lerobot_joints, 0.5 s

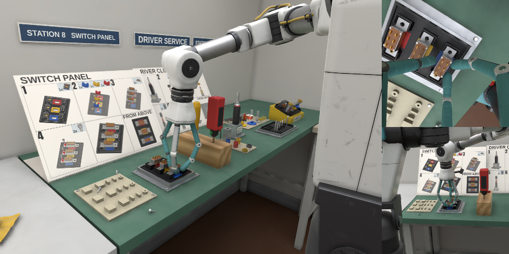R joints 92 56 -110 114 -102 71 69, 430 -207 40, 6 -1 -100, -99 14 -6, 22, tips 0 -23 199, 11 10 197, -11 10 197. Torso joints 372. Camera 32 340 377, 52 -80 -30, -83 -55 4
{"j1.pos": 92.2, "j2.pos": 56.0, "j3.pos": -110.4, "j4.pos": 114.2, "j5.pos": -102.1, "j6.pos": 70.8, "j7.pos": 68.6, "grip.pos": 13, "thumb_x.pos": 0.0, "thumb_y.pos": -23.3, "thumb_z.pos": 199.3, "index_x.pos": 11.1, "index_y.pos": 10.0, "index_z.pos": 197.4, "middle_x.pos": -10.6, "middle_y.pos": 10.0, "middle_z.pos": 197.5, "t1.pos": 371.8}

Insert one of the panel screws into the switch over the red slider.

{"j1.pos": 92.2, "j2.pos": 56.0, "j3.pos": -110.4, "j4.pos": 114.2, "j5.pos": -102.1, "j6.pos": 70.8, "j7.pos": 68.6, "grip.pos": 18, "thumb_x.pos": 0.0, "thumb_y.pos": -22.9, "thumb_z.pos": 199.3, "index_x.pos": 19.2, "index_y.pos": 10.9, "index_z.pos": 199.3, "middle_x.pos": -18.8, "middle_y.pos": 11.2, "middle_z.pos": 199.6, "t1.pos": 371.8}
